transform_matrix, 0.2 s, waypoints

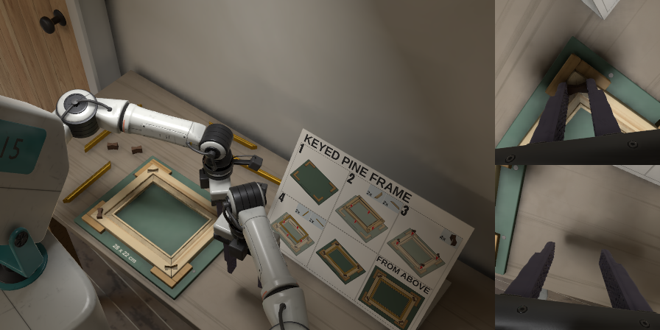R 450 -150 939, 0 0 -100, 32 -95 0, 64. L 538 37 891, 0 -1 -100, -60 -80 0, 27. Base. Camera 0 -657 2071, 44 49 -75, 74 -68 -1
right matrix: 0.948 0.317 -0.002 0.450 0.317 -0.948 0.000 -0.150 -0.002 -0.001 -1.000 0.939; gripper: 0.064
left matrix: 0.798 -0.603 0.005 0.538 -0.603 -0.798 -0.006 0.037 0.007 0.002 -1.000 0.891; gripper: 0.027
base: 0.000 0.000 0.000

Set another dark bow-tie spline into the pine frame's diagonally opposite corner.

right matrix: 0.948 0.318 -0.007 0.450 0.318 -0.948 0.010 -0.149 -0.004 -0.012 -1.000 0.939
left matrix: 0.797 -0.604 -0.005 0.539 -0.604 -0.797 -0.002 0.036 -0.003 0.004 -1.000 0.891; gripper: 0.046
